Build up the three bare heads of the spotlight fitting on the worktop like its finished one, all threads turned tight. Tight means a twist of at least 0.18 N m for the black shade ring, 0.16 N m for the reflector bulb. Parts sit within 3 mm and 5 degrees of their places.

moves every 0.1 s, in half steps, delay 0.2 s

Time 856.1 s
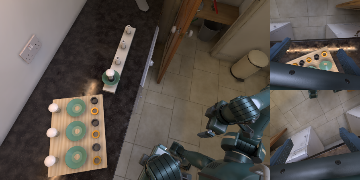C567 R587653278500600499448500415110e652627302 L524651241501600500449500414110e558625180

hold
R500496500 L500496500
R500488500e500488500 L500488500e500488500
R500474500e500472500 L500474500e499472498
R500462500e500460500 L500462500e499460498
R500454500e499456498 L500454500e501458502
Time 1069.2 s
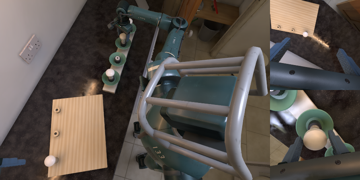C567 R496695423500600500422500563057e567641396 L449593230501600500513500401110e513567203

R500500500500508500500e502506499
R500500500501548502497e502508499
R500500500501592502500
R500500500502616504500e502506499
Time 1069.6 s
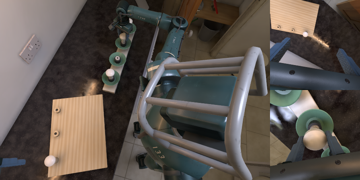C567 R496695423500600500418500558049e567641396 L449593230501600500513500401110e513567203

R500500500502620504500
R500500500502618504500e499514498
R502500499502620504500
R502500499503620505500e505506497
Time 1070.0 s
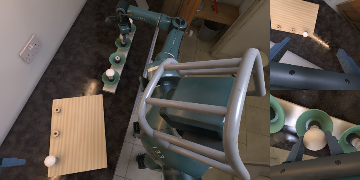C567 R496695423501600500481500598049e566642397 L449593230501600500513500401110e512568204

R502500499502620504500e505508497
R502500499501618502500
R502500499501618502500e497510499
R501500497502618504500
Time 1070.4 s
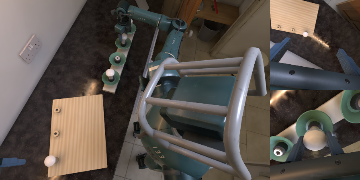C567 R496695423500600500563501578048e566644396 L449593230501600500513500401110e512568203

R501500497502618504500e499512498
R501500497501618502500
R501500497501614502500e497512499
R501500497502598504500
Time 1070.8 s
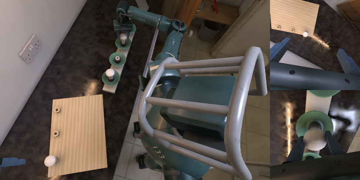C567 R496695423500600500600500503048e566645396 L449593230501600500513500401110e513567203

R500500500500578504500
R500500500499546503500
hold
hold
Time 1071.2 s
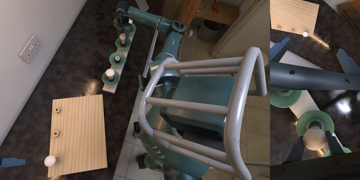C567 R496695423500600500581500441049e566647396 L449593230501600500513500401110e512567203

hold
R503500501500502500515
hold
hold
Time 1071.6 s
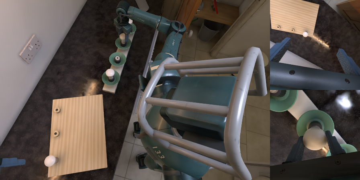C567 R496695423500600500573500432049e566647396 L449593230501600500513500401110e512567203

hold
hold
hold
R499478498
R497452495500498500500
